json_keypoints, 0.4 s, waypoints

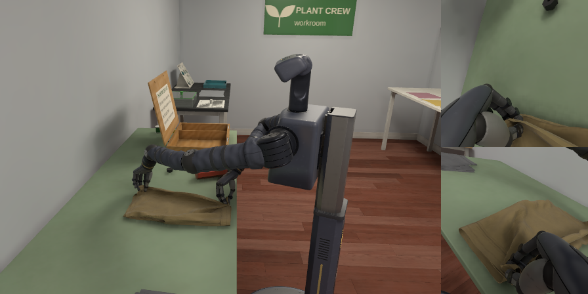R 327 6 836, -20 28 -94, 68 73 7, 0, tips 17 42 122, 21 57 126, 4 54 125, -13 51 122, -28 53 109. L 737 53 830, -2 22 -98, -83 54 14, 0, tips 15 -40 123, 21 -54 126, 4 -55 125, -13 -52 121, -28 -54 109. Base. Camera -210 1307 1588, 38 -86 -33, -91 -41 2
{"right": {"points": [351.8, -27.8, 949.0, 320.4, -1.6, 835.7, 334.0, 13.0, 837.1], "thumb": [16.9, 41.8, 122.4], "index": [21.0, 57.2, 125.9], "middle": [4.3, 54.1, 124.8], "ring": [-12.6, 50.8, 121.7], "little": [-28.4, 53.4, 109.4]}, "left": {"points": [739.1, 26.9, 947.3, 728.7, 58.7, 831.6, 745.3, 47.9, 828.9], "thumb": [14.7, -40.1, 123.3], "index": [21.0, -54.4, 125.6], "middle": [4.2, -54.9, 124.8], "ring": [-13.0, -51.6, 121.4], "little": [-28.1, -53.9, 109.5]}, "base": [0.0, 0.0, 0.000]}

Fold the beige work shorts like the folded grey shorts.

{"right": {"points": [351.6, -27.9, 948.9, 315.8, -6.4, 835.2, 338.1, 17.5, 837.4], "thumb": [15.1, 33.1, 125.1], "index": [20.9, 60.4, 125.1], "middle": [3.7, 59.9, 125.1], "ring": [-12.6, 60.8, 121.7], "little": [-27.1, 62.5, 109.4]}, "left": {"points": [739.4, 26.8, 947.3, 723.8, 62.0, 832.4, 750.7, 44.6, 828.0], "thumb": [14.7, -32.5, 124.8], "index": [20.8, -61.0, 125.3], "middle": [4.1, -60.1, 125.9], "ring": [-12.0, -60.6, 121.4], "little": [-27.1, -62.5, 109.5]}}
